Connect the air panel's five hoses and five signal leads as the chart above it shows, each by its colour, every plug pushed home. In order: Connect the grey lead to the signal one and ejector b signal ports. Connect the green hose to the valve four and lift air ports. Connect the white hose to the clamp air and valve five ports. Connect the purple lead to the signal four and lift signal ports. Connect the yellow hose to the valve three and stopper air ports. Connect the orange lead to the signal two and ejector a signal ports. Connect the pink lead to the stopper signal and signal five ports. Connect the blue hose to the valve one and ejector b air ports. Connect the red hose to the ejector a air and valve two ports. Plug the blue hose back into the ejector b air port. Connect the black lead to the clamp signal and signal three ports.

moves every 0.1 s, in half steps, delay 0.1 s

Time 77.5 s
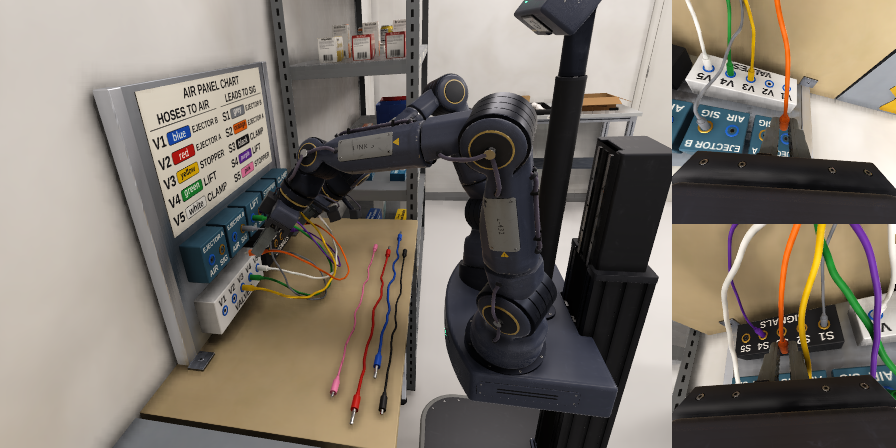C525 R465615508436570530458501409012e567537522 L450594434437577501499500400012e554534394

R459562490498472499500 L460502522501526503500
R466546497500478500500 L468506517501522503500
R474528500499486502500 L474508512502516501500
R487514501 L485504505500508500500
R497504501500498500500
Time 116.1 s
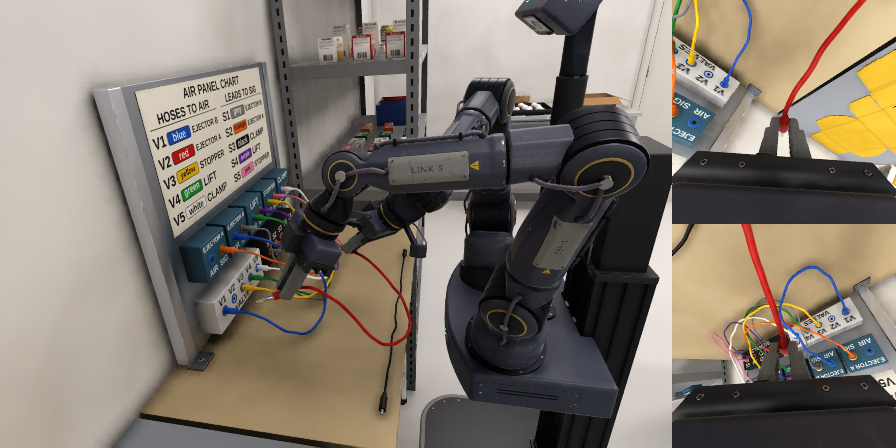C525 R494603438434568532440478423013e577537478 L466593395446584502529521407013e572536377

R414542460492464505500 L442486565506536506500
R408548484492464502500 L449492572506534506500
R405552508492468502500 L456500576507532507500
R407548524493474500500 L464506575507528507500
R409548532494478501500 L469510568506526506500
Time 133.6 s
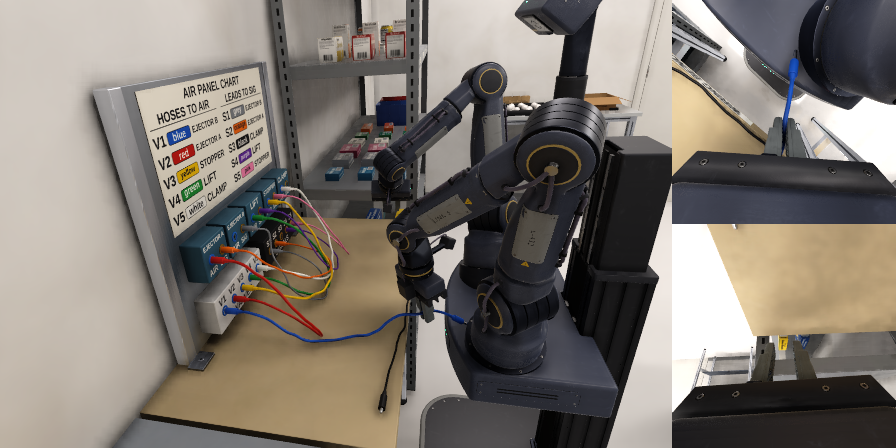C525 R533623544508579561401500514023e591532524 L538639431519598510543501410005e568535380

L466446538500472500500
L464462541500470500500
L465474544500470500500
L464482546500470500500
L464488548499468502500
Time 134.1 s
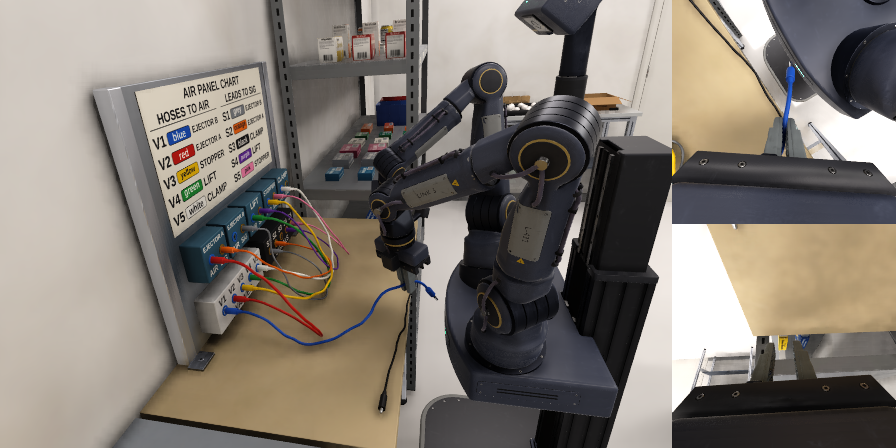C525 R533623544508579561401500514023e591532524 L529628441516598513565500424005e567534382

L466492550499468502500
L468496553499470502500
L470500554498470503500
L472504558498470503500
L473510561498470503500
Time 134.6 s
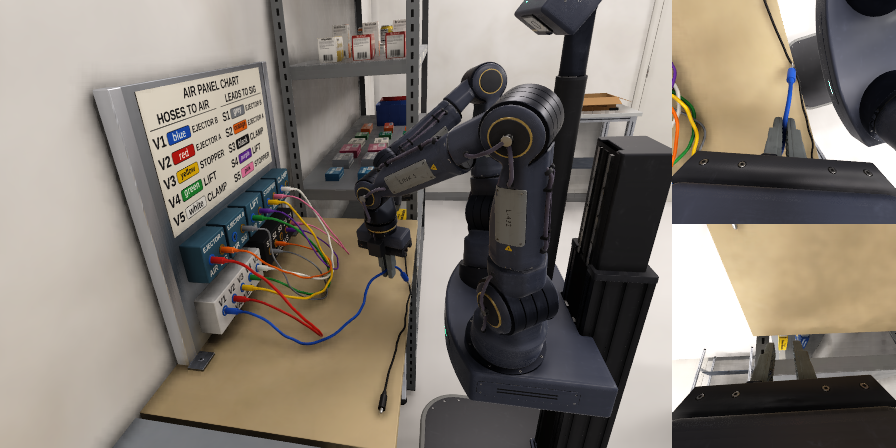C525 R533623544508579561401500514023e591532524 L519627457510598515585499448005e562531400

L475518562495470504500
L476526556494472506500e490502583
L482540543492478505500
L488550530492484505500
L495550516493492503500
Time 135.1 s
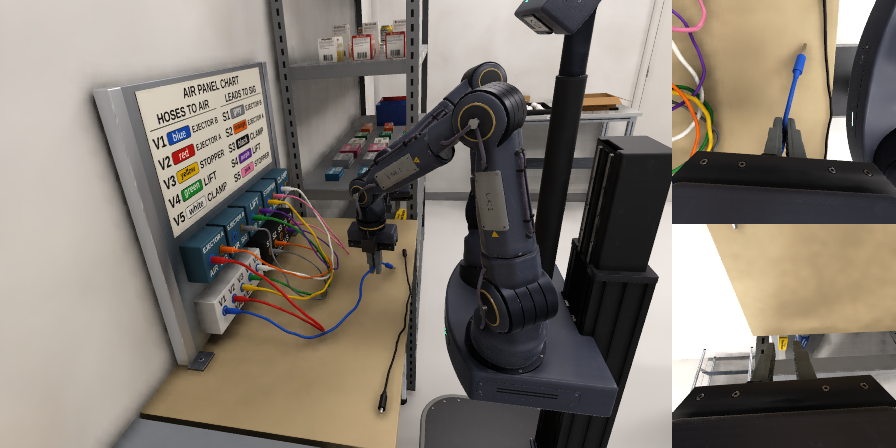C525 R533623545508579561401500514023e591532523 L513636470503599510595500469005e558532421

L500548504493498503500
L501540498495500504500
L501532498496500502500
L501518498
L501506498
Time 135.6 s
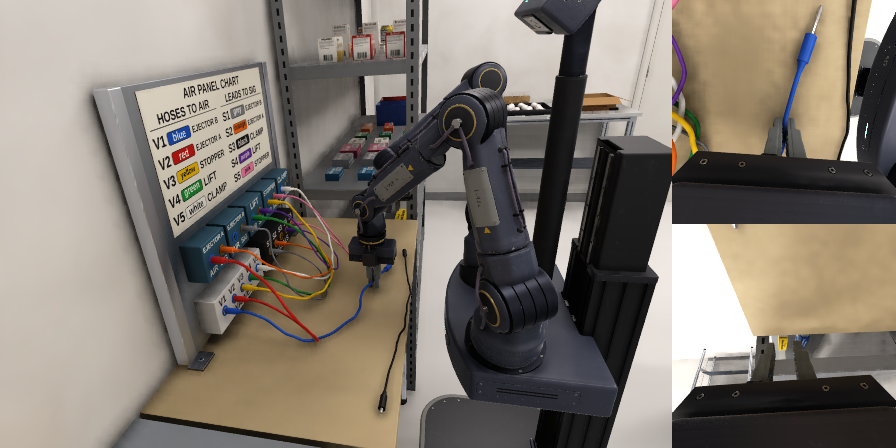C525 R533623545508579561401500514023e591532524 L513646471502600505595500470005e556535429

hold
hold
hold
L501498498500500500521
hold
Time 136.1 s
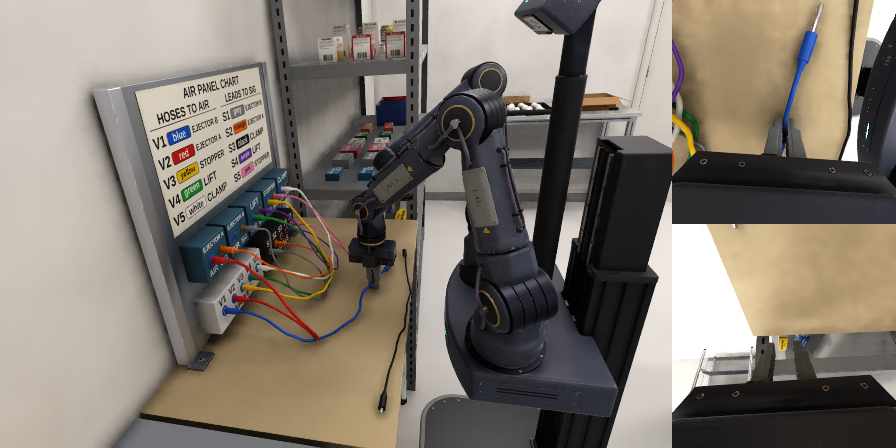C525 R533623545508579561401500514023e591532524 L513646471502600505595500470005e555535430

hold
hold
hold
hold
hold
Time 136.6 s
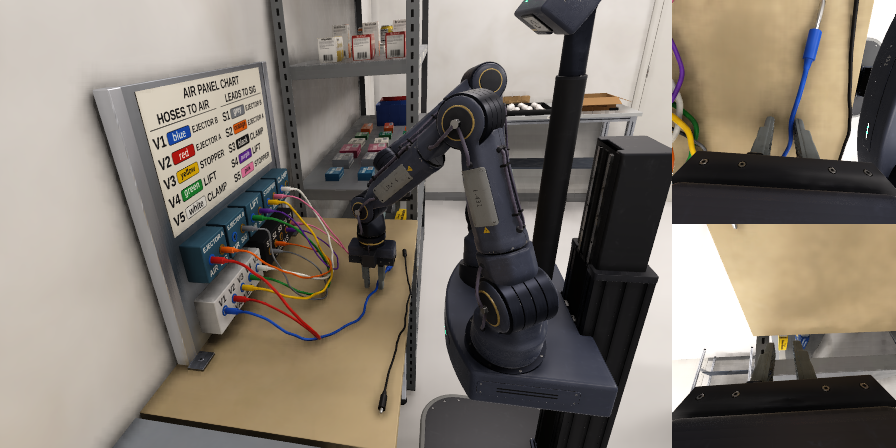C525 R533623545508579561401500514023e591532524 L513646471502600505595500470026e555535429

hold
hold
R501500498500500500503 L503472499
L502444497
L498420477499500502500
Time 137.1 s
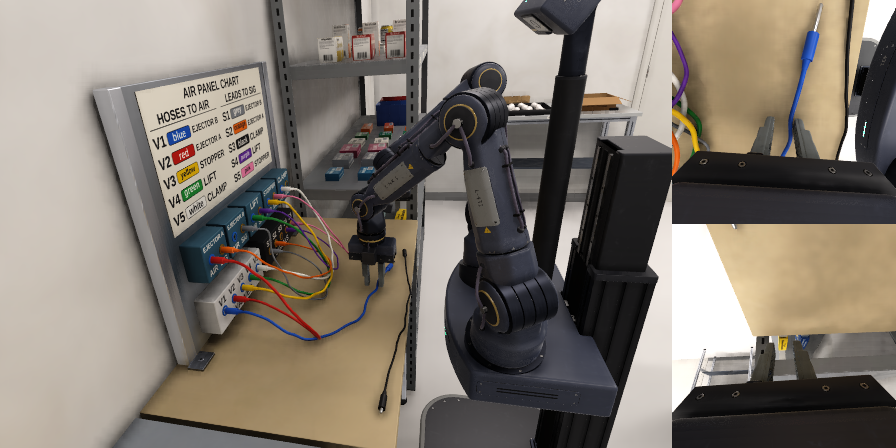C525 R533623545508579560401500514023e591532523 L513643471502600505595500470026e556534428

L495414456496498502500
L493422429494498501500
R502498497 L490438408492498502500
R501496484 L488450395490498501500
R499496468503502499500 L488458393489498502500
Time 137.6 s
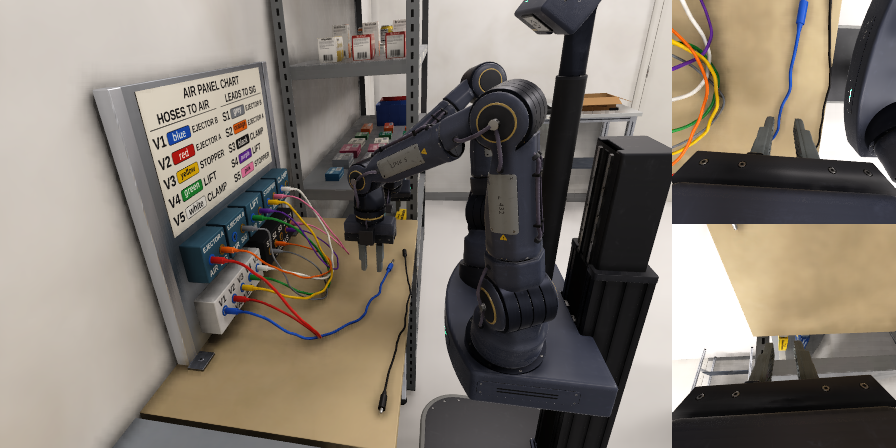C525 R533623544509579560401500514026e591532523 L511623455500600501596500471026e563531410

R494496446503504499500 L487466390491498504500
R491496428503506499500 L488472388491498504500
R489494420502506501500 L490480385489498502500
R491494418502506501500 L493488384487496501500
R490496415500506500500 L494496382487496501500
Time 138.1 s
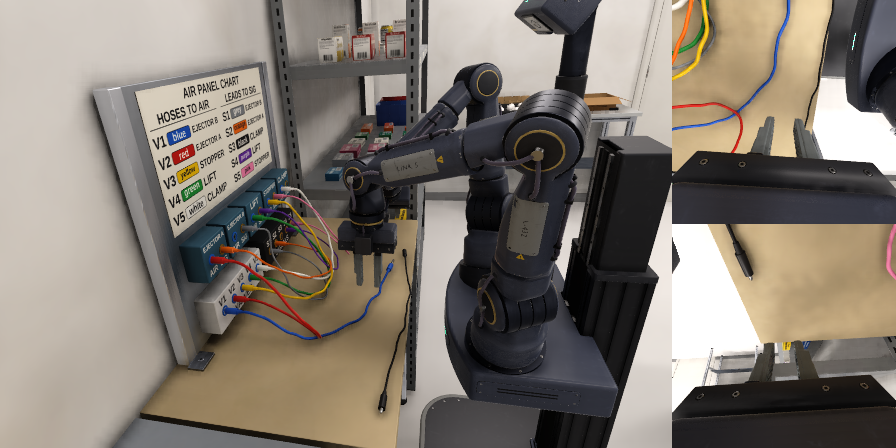C525 R531622528511578562402500518026e585531515 L507616426498600493596500473026e567533386

R491498418501508498500 L495502385489498502500
R490498415501508498500 L496510384488498504500e520532427
R489500417502506501500 L498518387488498504500e521532437
R489506420502504501500 L500522388486498503500e523530446
R490514423500504500500 L501522394487498501500e525526457
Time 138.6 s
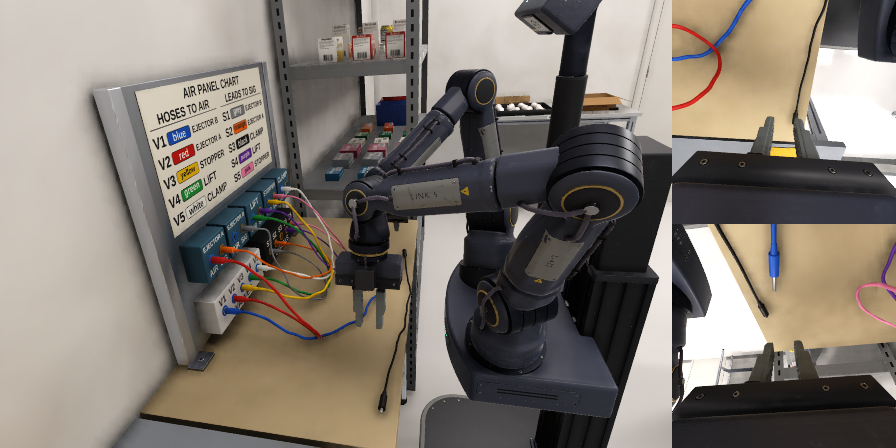C525 R527622503515576563403500524026e575533497 L506619392495598482597500475026e573542363

R490520434 L501522406489498502500
R491524447 L501518420492498502500
R494522461500500500500 L502514437492500502500
R496518473 L502508456
R499510487 L502504478
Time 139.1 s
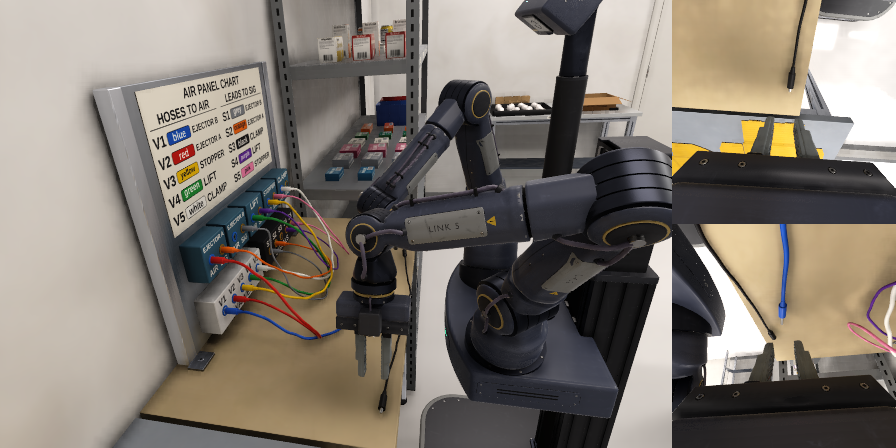C525 R525628490517576563403500525026e569537487 L505624374494597476597500476026e578546358

L502500494497498501500
L502498501e498502496
Le499504494
R502498501
hold
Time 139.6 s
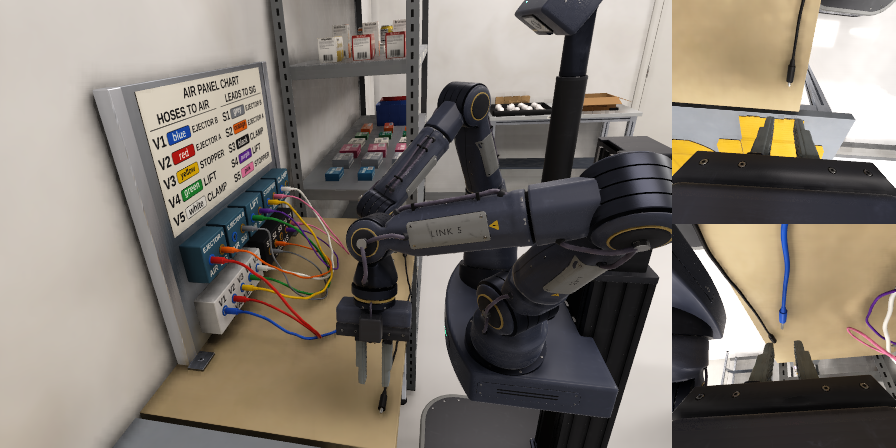C525 R524629488516576563403500525026e568538486 L505624372494597475597500477026e578547357

hold
hold
R502498504 L502498504
hold
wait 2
R504516512500496500500 L502498501
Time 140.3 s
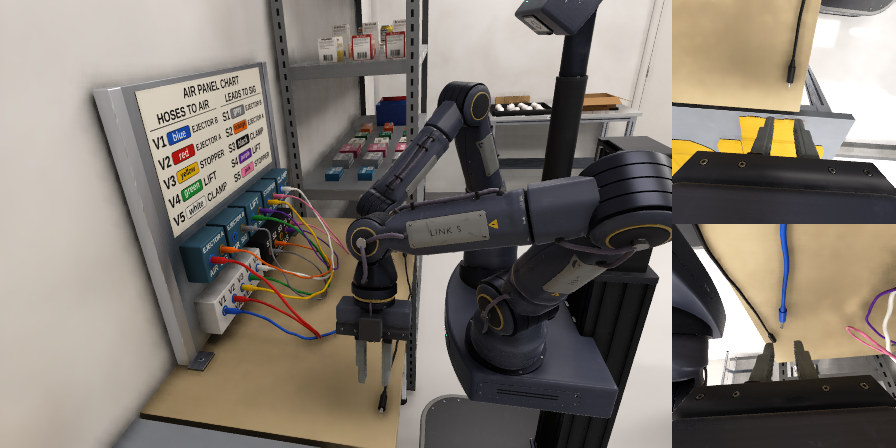C525 R524628489516576563403500525026e568538486 L505624372494597475597500477026e578547358

R506534520500492500500
R506544520499492502500
R504548517499494502500
R502546511
R503544507500498500500
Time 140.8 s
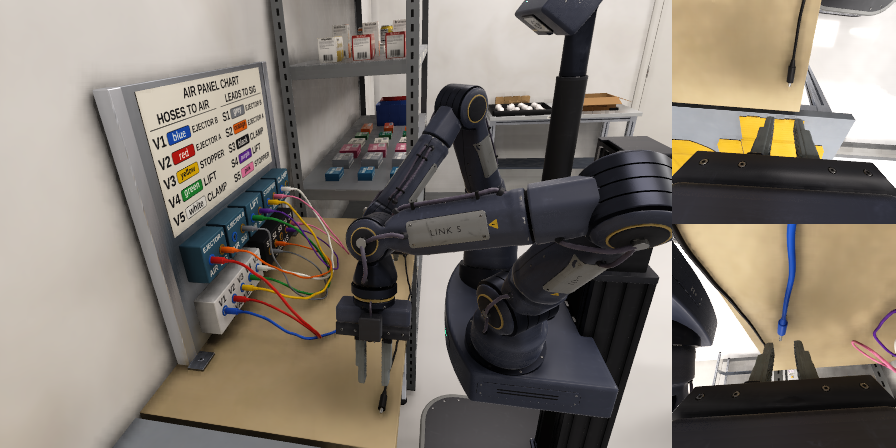C525 R525638493513576563402500520026e567539485 L505624372494597475597500477026e578546358

R502534504
R503526502
R503514502
hold
hold
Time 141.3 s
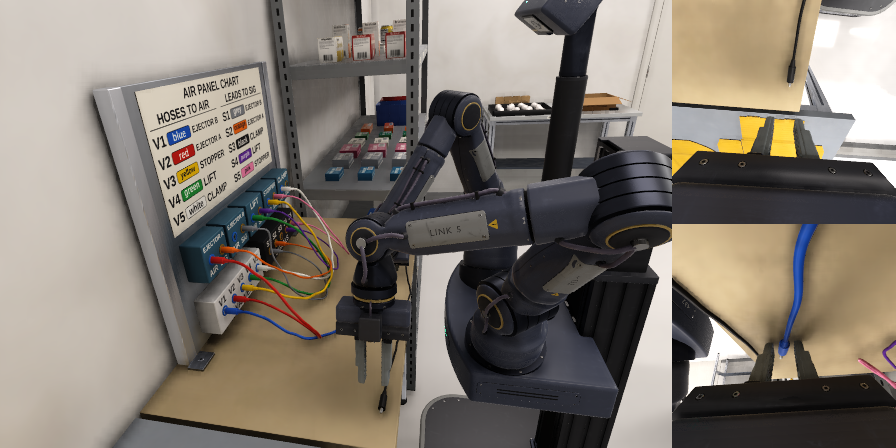C525 R525646493513576563402500519026e563542481 L505624372494597475597500477026e578546358

R502498501500500500474
hold
hold
hold
hold
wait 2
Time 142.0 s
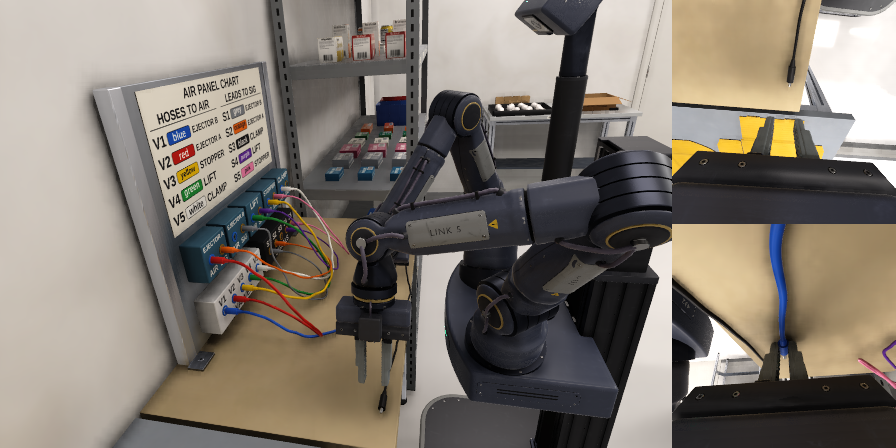C525 R525645493513576563402500519011e563542481 L505624372494597475597500477026e578546358

hold
hold
R502500501499500502510
hold
hold
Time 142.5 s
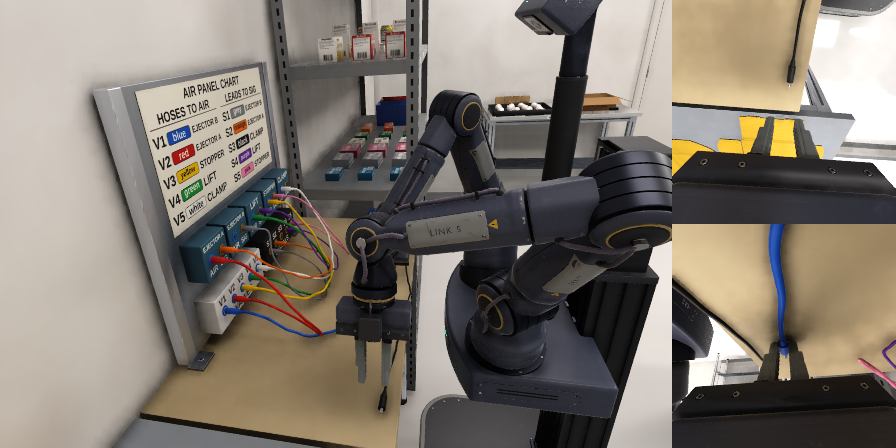C525 R525645493512576563402500520012e563541481 L505624372494597475597500477026e578546358

hold
hold
hold
hold
hold
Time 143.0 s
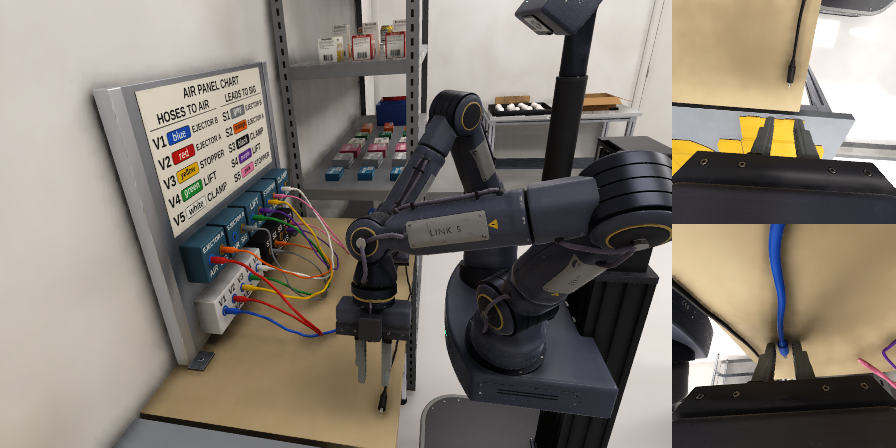C525 R525646493512577563402500519022e563541481 L505624372494597475597500477026e578546358

hold
R500498496
R499498490
R501500491
hold
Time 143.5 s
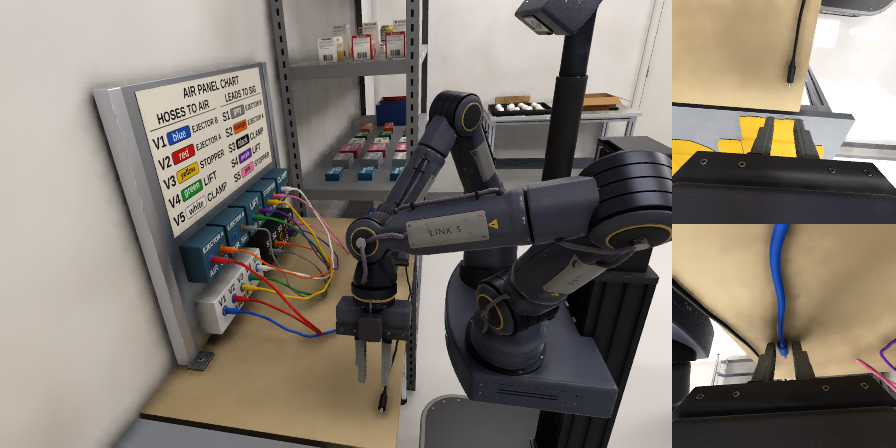C525 R525645492512577563402500519022e563542481 L505624372494597475597500477026e578546358

hold
R501500503500500500478
hold
R502498501
hold
hold
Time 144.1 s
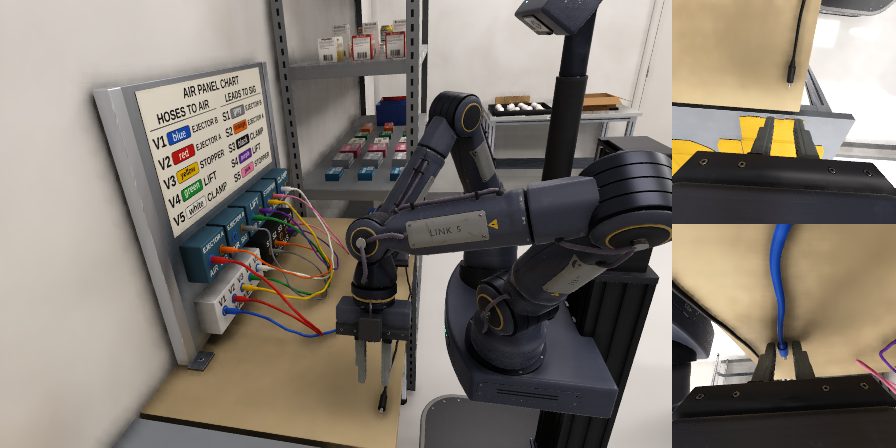C525 R525646492512576563402500519019e562542480 L505624372494597475597500477026e578546358

hold
hold
R503500502
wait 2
R502474501498498499500
R500448500498494499500
R493428493500482500500
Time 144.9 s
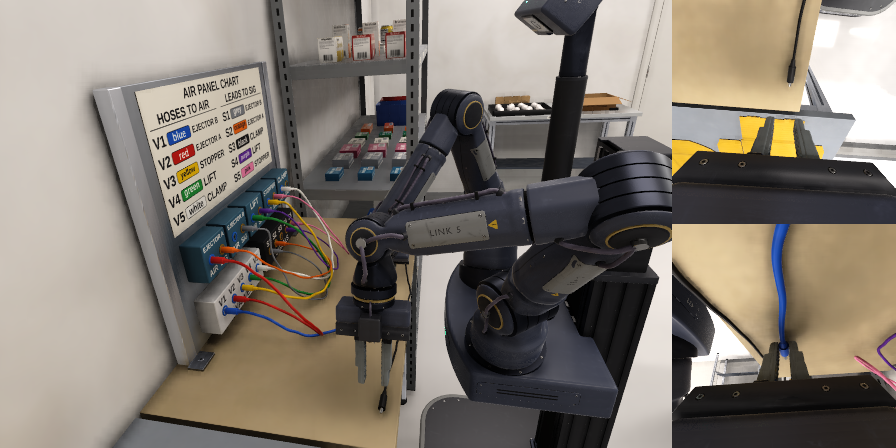C525 R525640491511577563402500517013e565540483 L505624372494597475597500477026e578546358

R485418483502470501500
R475414472502464501500
R468416465503462499500
R459420460503462499500
R455422455502462501500
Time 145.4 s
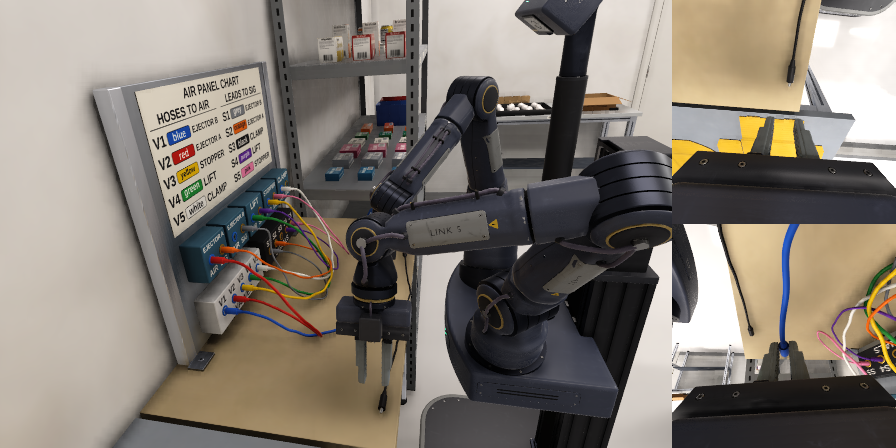C525 R518621485494576564401500490013e574535489 L505624372494597475597500477026e578546358

R452426455502462501500
R450430456502464501500
R445436456500464500500
R442438453500462500500
R438442456499462502500
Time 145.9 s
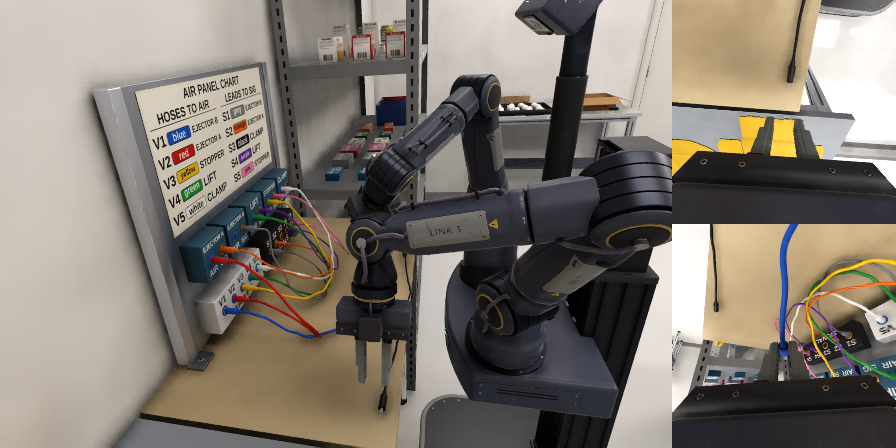C525 R504602473473576559410501457013e575535489 L505624372494597475597500477026e578546358

R432446454499462502500
R429454455500462500500
R426460453500462500500
R421468457499462502500
R420476461499462502500
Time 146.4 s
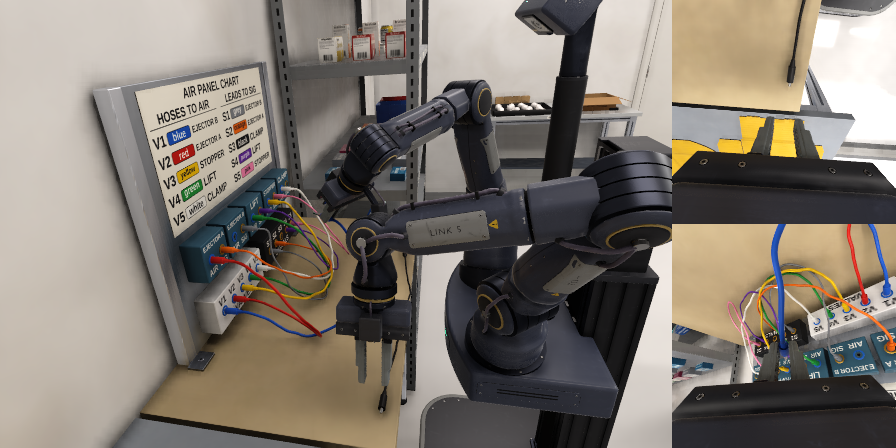C525 R485590460454576546430501429013e570537487 L505624372494597475597500477026e578546358

R416488468499462502500
R414500471499462502500
R413514480499462502500
R418522488498464499500
R427528496498468499500
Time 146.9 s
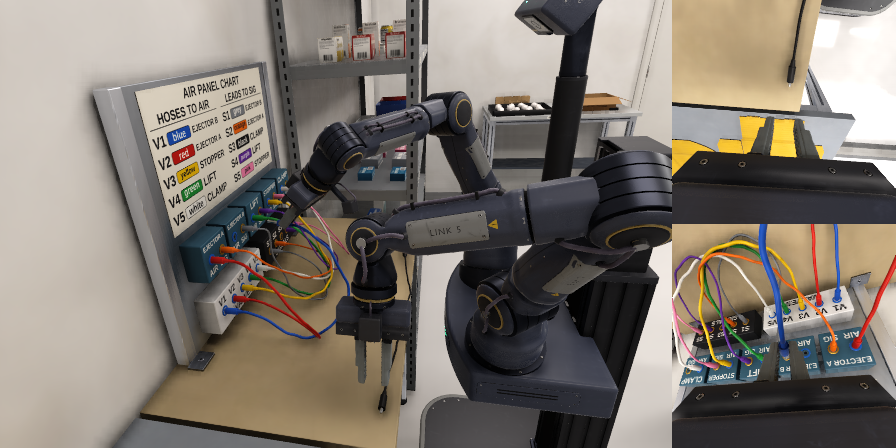C525 R462590452442576528458501409013e559542485 L505624372494597475597500477026e578547358

R438528501497472501500
R455524504499478502500
R468520506499484502500
R483510504500492500500
hold
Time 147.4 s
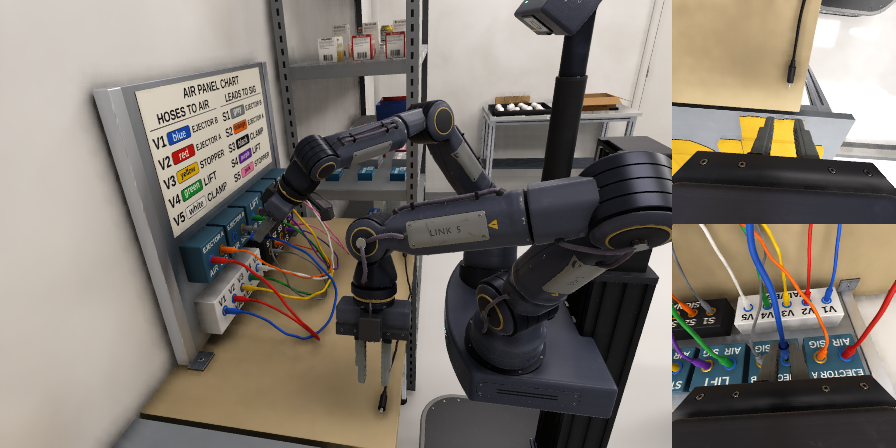C525 R448596452437577515477500403013e550547489 L505624372494597475597500477026e578547358

hold
hold
R503498502
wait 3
R490498505
R479496508499500502500
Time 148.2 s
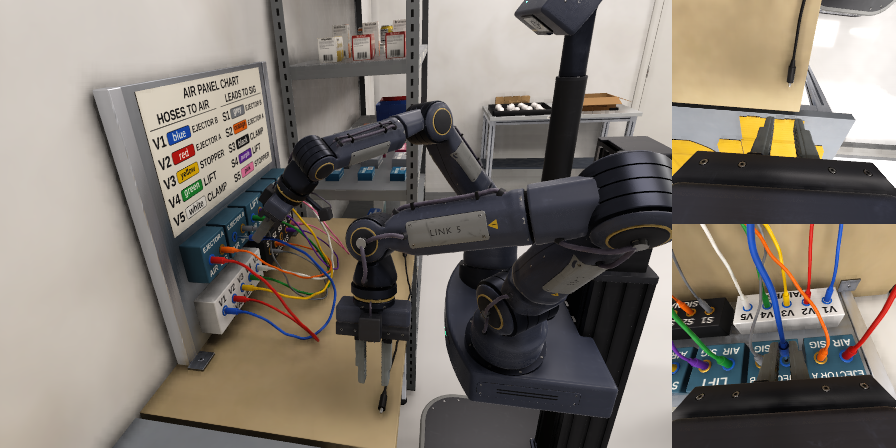C525 R448596452438577515478500403013e549547489 L505624372494597475597500477026e578547358

R474498507
R474498507
R473498509
R469498511
R467496510
